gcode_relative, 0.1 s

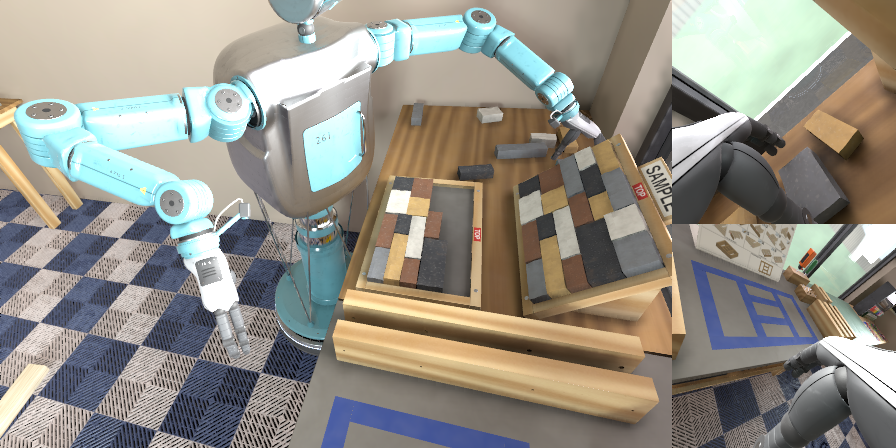R 380 -475 164, 0 0 -100, 91 -42 0, 96, tips 15 -12 123, 21 106 124, 4 106 125. L 565 547 42, 0 1 -100, -84 -55 0, 95, tips 15 8 124, 22 -102 125, 4 -102 125. Base. Camera 812 -577 715, -58 47 -67, 69 71 -10

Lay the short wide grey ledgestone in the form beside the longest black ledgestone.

T2 G91 G1 X0.2 Y-0.3 Z-6.2 A0.0 B0.0 C0.0 S95.4
